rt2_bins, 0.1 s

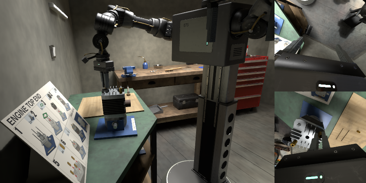R 590 -149 223, 0 0 -100, 23 -97 0, 12. L 485 407 428, 0 0 -100, 0 100 0, 110. Base. Camera 848 605 425, -48 -83 -30, -86 51 -4

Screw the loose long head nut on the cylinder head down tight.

0 128 128 128 128 128 89 255 128 128 128 128 128 128 0 128 128 128
